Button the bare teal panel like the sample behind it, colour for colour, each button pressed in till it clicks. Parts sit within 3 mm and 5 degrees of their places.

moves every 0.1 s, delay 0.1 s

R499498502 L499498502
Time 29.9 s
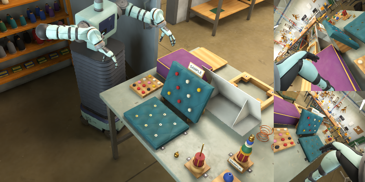C543 R456737569500600500584500445081t513490603i518589604m503590605e361690585 L548743636500600500416500554081t513510603i518411604m503410605e534740711

B500498500
B499492499
R499499500 B498485498
L497498498 B498478497
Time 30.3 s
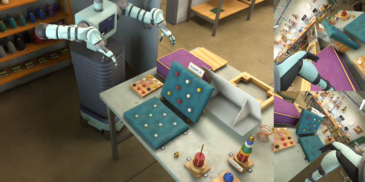C543 R455737568500600500584500445081t513490603i518589604m503590605e360690584 L547743635499600500416500555081t513510603i518411604m503410605e534740710

B497470496
B496463496
B495457495
B495451494
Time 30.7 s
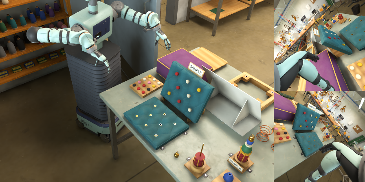C543 R444737556500600500583500444081t513490603i518589604m503590605e351690575 L537743622500600500417500556081t513510603i518411604m503410605e526740699

B494446494
B494442493
B493438492
B493435492
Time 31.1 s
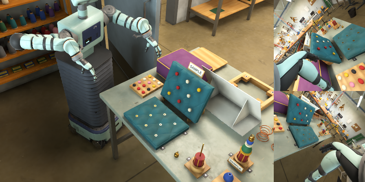C543 R425737537500600500582500443081t513490603i518589604m503590605e334690558 L519743600500600500418500557081t513510603i518411604m503410605e511740678

B493433492
B492431492
B492430492
B492430491
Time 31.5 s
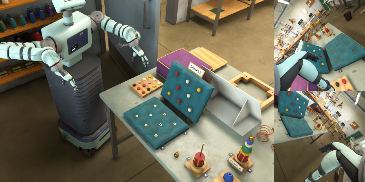C543 R404737516500600500581500441081t513490603i518589604m503590605e311690537 L500743578500600500419500559081t513510603i518411604m503410605e491740653

B493431491
B493433492
B493436493
B493439493
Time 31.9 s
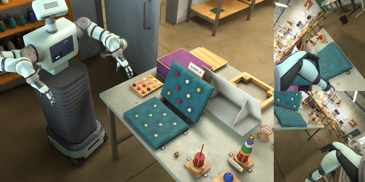C543 R377737489500600501579500438081t513490603i518589604m503590605e287690516 L475743548500600501421500561081t513510603i518411604m503410605e470740627

B494443493
B494448493
B495454494
B496459495
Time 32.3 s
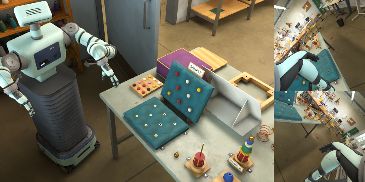C543 R357737471500600501578500437081t513490603i518589604m503590605e267690499 L456743528500600501422500563081t513510603i518411604m503410605e452740607

B496466496
B497473497
B498480498
B499487498
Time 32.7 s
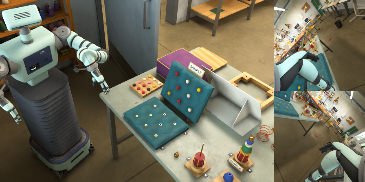C543 R345737461500600501577500436081t513490603i518589604m503590605e255691489 L445743517500600501423500564081t513510603i518411604m503410605e441740594

L501499503
B504497502
B511494506
B519490509
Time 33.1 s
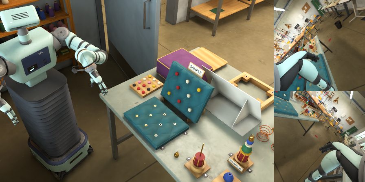C543 R344737459500600500577500436081t513490603i518589604m503590605e252691486 L444742516500600500423500564081t513510603i518411604m503410605e439740591

B528486513
B536481516
B542477519
B547475522
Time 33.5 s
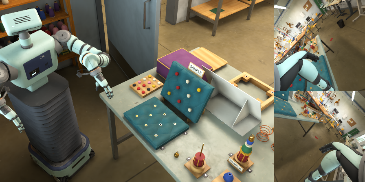C543 R356737446500600500580500439081t513490603i518589604m503590605e262691471 L453743506500600500420500560081t513510603i518411604m503410605e444740583

B552473525
B556471526
B559470527
B560469527
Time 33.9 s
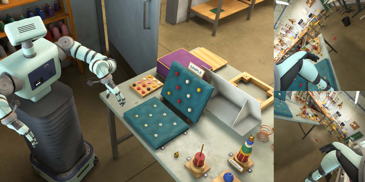C543 R378737424500600500584500446081t513490603i518589604m503590605e281691443 L470743492500600500416500554081t513510603i518411604m503410605e455740568

B559469527
B558470527
B555472526
B551473524
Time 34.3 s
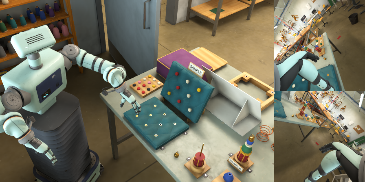C543 R404737402500600501588500453081t513490603i518589604m503590605e305690413 L490743477500600501412500547081t513510603i518411604m503410605e468740552

B546475521
B540479518
B534483516
B526486512
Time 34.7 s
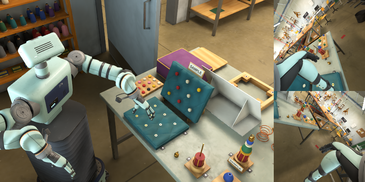C543 R424738387500600501591500459081t513490603i518589604m503590605e326690391 L506743467500600501409499541081t513510603i518411604m503410605e480740541

B518490508
B509495504
hold
hold
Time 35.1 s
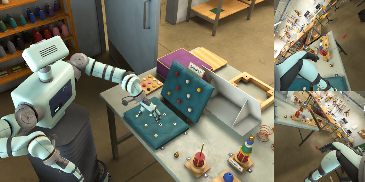C543 R432737382500600501592500461081t513490603i518589604m503590605e335690383 L511743464500600501408499539081t513510603i518411604m503410605e485740536

hold
hold
hold
hold
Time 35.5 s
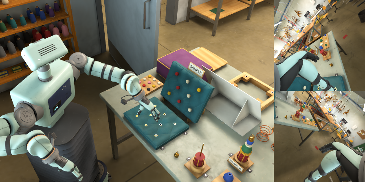C543 R431737383500600500592500461081t513490603i518589604m503590605e336690382 L511743465500600500408500539081t513510603i518411604m503410605e485740536

hold
hold
L499501511500498500500t500498501i500502501m500503500
L500505521500497500500t500492501i500508501m500508500
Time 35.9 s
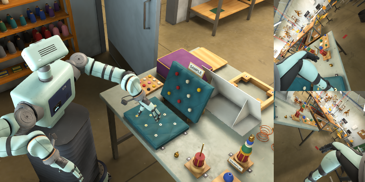C543 R431737383500600500592500461081t513490603i518589604m503590605e336690382 L511743465500600500408500539081t513510603i518411604m503411605e485740536

R500499501 L501508529500495500500t500489501i500511501m500512500
L502510536500494500500t500488500i500512500m500512500
L502513544500492500500t500489500i500511500m500512500
L502514550500491500500t500488500i500511500m500512500e499501550
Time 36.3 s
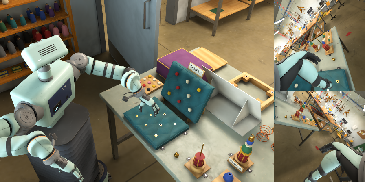C543 R431737383500600501592500461081t513490603i518589604m503590605e336690382 L512748479500600500405500531061t513498605i518424605m504424605e486742547

L502515553500491501500t500486500i500512500m500512500e495501552
L502516554500490501500t500497500i500500499m500501500e490506548
L503516553500490500500t500494499i500502499m500501499e486509545
L503516552501491500500t500498500i500504500m500504500e483509544
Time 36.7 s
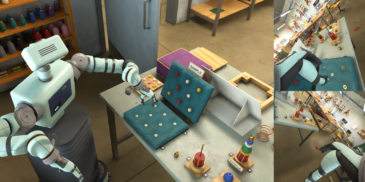C543 R431737383500600500592500461081t513490603i518589604m503590605e336690382 L512755501500600499401500517041t513487605i518433605m504433605e483744569

L503515552501491501500t500496500i500505500m500505500e480508541
L503515552500490501500i500504500m500504500e476508541
L502516552500490500500t500497500m500501500e473508540
L502516553501490500500t500499500m500501500e471508537
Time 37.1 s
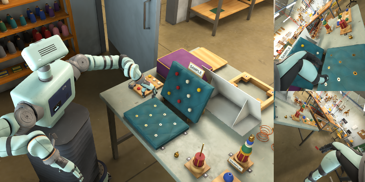C543 R431737383500600500592500461081t513490603i518589604m503590605e336690382 L514762521500600499400500505033t513484604i518438605m504438605e474748589

L503517552501490500500t500497500i500501500m500501500e470508534
L504517551501490500500t499500500e469507530
L505517552501491500500e468508527
L505516552500491500500t500501500e468509522
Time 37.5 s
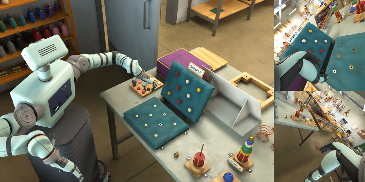C543 R431737383500600500592500461081t513490603i518589604m503590605e336691382 L515770547500600499401500489030t513482604i518439605m504439605e460752605

L505517551500490500500e469510518
L506518551501490500500e471510514
L508520550501490500500e475512510
L510521549501490500500
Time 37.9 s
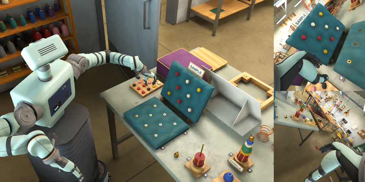C543 R431737383500600500592500461081t513490603i518589604m503590605e336690382 L518778569500600499403499475031t513482604i518439605m504439605e445756613

L512522547501491499500
L514524545500492499500
L512526537500495500500
L509527528
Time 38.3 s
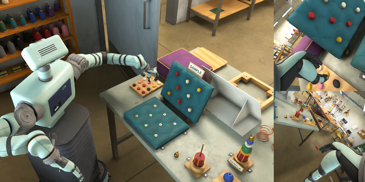C543 R432737383500600500592500461081t513490603i518589604m503590605e336691382 L523789590500600499407499463031t513482604i518439605m504439605e437760615

L506523517
L503518508
L500510502
L499503500
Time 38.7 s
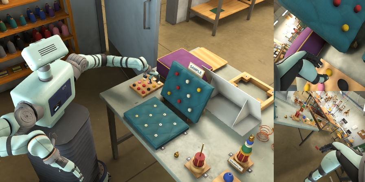C543 R432737383500600500592500461081t513490603i518589604m503590605e336691382 L526799596499600499407499462031t513482604i518439605m504439605e435764614

hold
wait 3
L499497500
L499496500
hold
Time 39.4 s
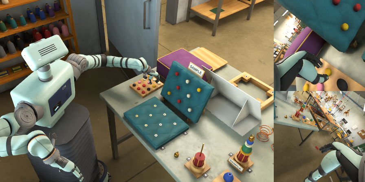C543 R431737383500600500592500461081t513490603i518589604m503590605e336691382 L526799596500600500407500462031t513482604i518439605m504439605e435764614

hold
hold
L499508499
L500516499
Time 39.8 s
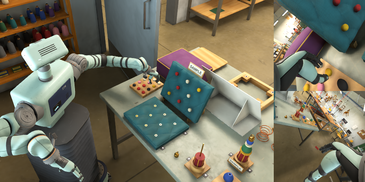C543 R431737383500600500592500461081t513490603i518589604m503590605e336691382 L526799596500600500407500462031t513482604i518439605m504439605e435764614

L500516500
L499513500t500497500i500502500m500502500
L499508500t500495500i500507500m500508500
L499504500i500509500m500505500
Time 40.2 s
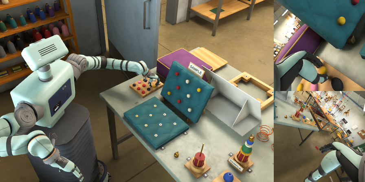C543 R432737383500600500592500461081t513490603i518589604m503590605e336691382 L526806596500600500407500462029t513481604i518440605m504440605e434767613

Lt500495500i500504500m500505500
Lt500495500i500499500m500504500
Lt500495500
Lt500498500i500501500m500501500
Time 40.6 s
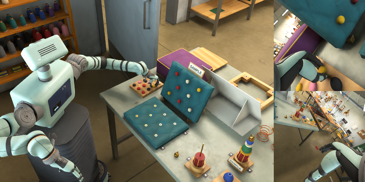C543 R431737383500600500592500461081t513490603i518589604m503590605e336691382 L526807596500600500407500462021t512478605i518444605m504445606e434768612

Lt501494498i500505499m500502499
Lt501490497i500507498m500503498
L499500500
L499495500t501490498i500506499m500504499
L499490501
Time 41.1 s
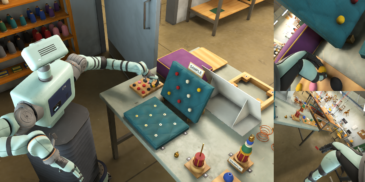C543 R431737383500600500592500461081t513490603i518589604m503590605e336691382 L526807596500600500407500462018t512476604i518446605m503446605e434768612

L499485501t501494498i499504499m500503499
L498481499
L496475496500501500500
L493472491500502500500i500504499
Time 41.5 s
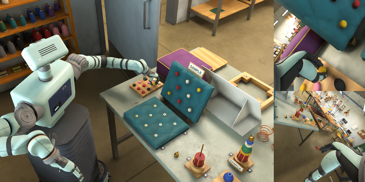C543 R432737383500600500592500461081t513490603i518589604m503590605e336691382 L526802596500600500407500462018t513476604i518446605m503446605e435766614

L486476480500504500500
L480483468500506500500
L480490459500507500500t500492498i500505499
L485496454500507500500t500491498m500503499
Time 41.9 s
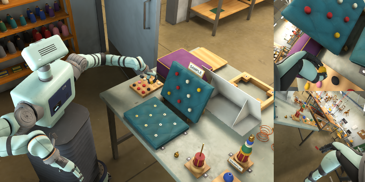C543 R431737383500600500592500461081t513490603i518589604m503590605e336691382 L521792587500600500405500468018t513477604i518446605m503446605e434762616

L497498451499507500500
L508499451499508500500i499506498e528510478
L517499453499508500500
L523499455499508500500
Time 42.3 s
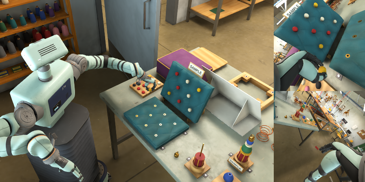C543 R431737383500600500592500461081t513490603i518589604m503590605e336691382 L519791566500600500402500478018t512476604i518446605m503446605e442765610

L525498457500507500500
L526498457500507500500
L526498457499508500500
L526498457499508499500
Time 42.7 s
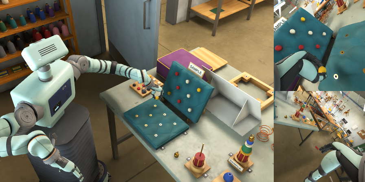C543 R432737383500600500592500461081t513490603i518589604m503590605e336691382 L530791547500600501401500489018t512477604i517446605m503446605e457767596

L526498457499507499500
L526499457499507499500
L526500457500507499500
L526501459500507499500
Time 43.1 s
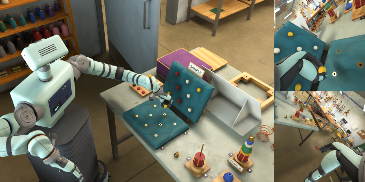C543 R431737383500600500592500461081t513490603i518589604m503590605e336691382 L542791527500600500400500501018t512477604i517446605m503446605e469767579

L523504464
L518508471
L511512481
L505512492
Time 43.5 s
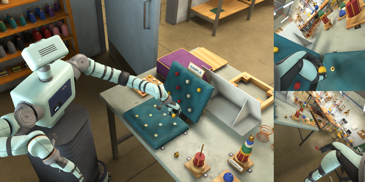C543 R431737383500600500592500461081t513490603i518589604m503590605e336690382 L553794511500600500400500507018t512477604i517446605m503446605e476764563

L502507499t500492499i500504499m501503499
Lt500494499
hold
hold
